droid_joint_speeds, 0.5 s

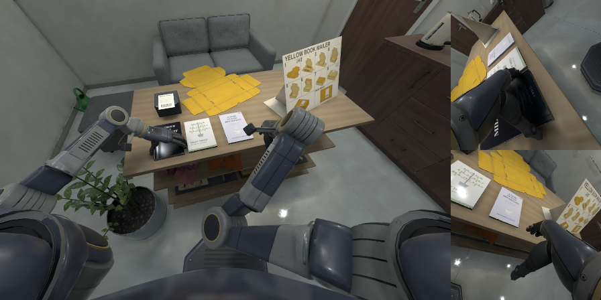R joints -63 51 64 122 -40 -98 -31, 445 -144 113, 0 0 -100, 100 0 0, 96, tips 15 -12 123, 21 106 124, 4 106 125, -13 107 122, -28 104 102. L joints 62 67 -85 79 99 -72 -65, 491 252 5, 0 0 -100, -26 97 0, 96, tips 15 26 115, 21 -120 115, 4 -120 116, -13 -119 114, -28 -112 96. Torso joints 502. Base. Head 0 54. Camera 105 2 553, 58 0 -82, 0 -100 0

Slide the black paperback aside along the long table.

[0.00, 0.00, 0.00, 0.00, 0.00, 0.00, 0.00, 0.00, 0.000, 0.000, 0.000, 0.000, 0.000, 0.000, 0.000, 0.000, 0.000, 0.000, 0.000, 0.000, 0.000, 0.000, 0.000, 0.48, -0.05, -0.18, 0.50, -0.44, 0.40, 0.93, 0.00, 0.002, -0.014, 0.007, -0.001, 0.009, 0.006, 0.000, 0.007, 0.004, 0.000, 0.002, 0.001, 0.000, 0.004, 0.002, 0.000, 0.000, 0.000, 0.000, 0.00, 0.00]
